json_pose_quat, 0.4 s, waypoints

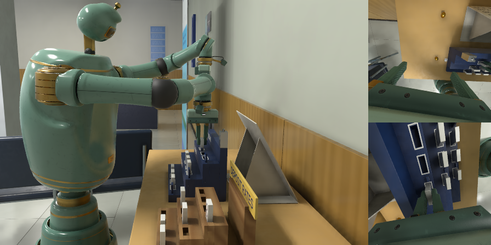R 490 60 159, -1 1 -100, -98 -18 0, 13. L 477 352 323, 0 0 -100, 0 -100 0, 110. Base. Camera 580 -1152 441, -13 98 -17, 99 13 1
{"right": {"position": [0.490, 0.060, 0.159], "rotation": [0.001, -0.768, 0.640, 0.004], "gripper": 0.013}, "left": {"position": [0.477, 0.352, 0.323], "rotation": [0.000, 1.000, 0.000, -0.001], "gripper": 0.110}, "base": [0.000, 0.000, 0.000]}

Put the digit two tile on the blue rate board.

{"right": {"position": [0.490, 0.059, 0.171], "rotation": [0.000, -0.768, 0.640, 0.004], "gripper": 0.030}}
